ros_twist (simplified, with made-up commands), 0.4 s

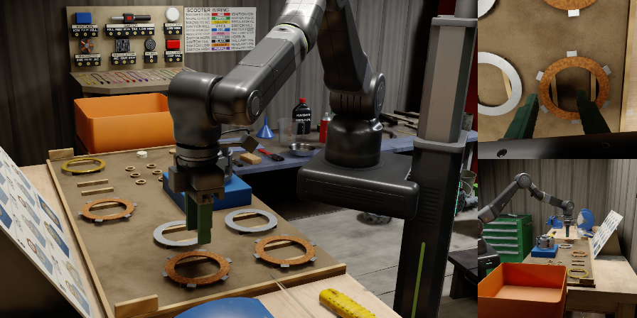R 154 658 959, 1 -1 -100, -77 63 -1, 45. Base. Camera -251 1359 1357, 41 -86 -32, -90 -43 2

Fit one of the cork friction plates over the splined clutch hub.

twist: {linear: {x: -0.023, y: 0.045, z: -0.004}, angular: {x: 0.00, y: 0.00, z: 0.00}}
gripper: {position: 0.045}
cmd_vel: {linear: {x: 0.000, y: 0.000}, angular: {z: 0.000}}
